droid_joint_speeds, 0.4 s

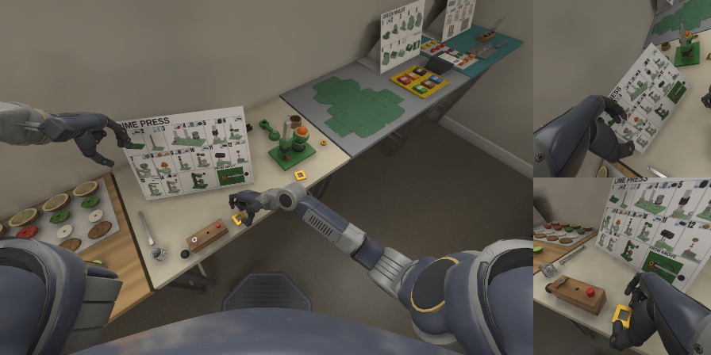R joints 41 22 -89 88 52 -47 9, 354 105 44, -37 45 -81, 78 63 -1, 32, tips 15 14 108, 16 79 109, 6 43 74, -10 40 66, -22 39 60. L joints 87 68 -56 115 76 -93 6, 401 361 334, 0 0 -100, -99 17 0, 42, tips 15 -19 124, 24 -75 125, 6 -75 125, -10 -41 66, -22 -39 60. Torso joints 673. Base. Head 0 58. Camera 102 2 700, 53 0 -85, 0 -100 0

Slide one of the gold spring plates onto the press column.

[0.01, -0.03, -0.01, -0.08, 0.04, 0.07, -0.08, 0.67, 0.000, 0.000, 0.000, 0.000, 0.000, 0.000, 0.000, 0.000, 0.000, 0.000, 0.000, 0.000, 0.000, 0.000, 0.000, 0.00, 0.00, 0.00, 0.00, 0.00, 0.00, 0.00, 0.57, 0.000, 0.000, 0.000, 0.000, 0.000, 0.000, 0.000, 0.000, 0.000, 0.000, 0.000, 0.000, 0.000, 0.000, 0.000, 0.000, 0.000, 0.000, 0.000, 0.00, 0.00]
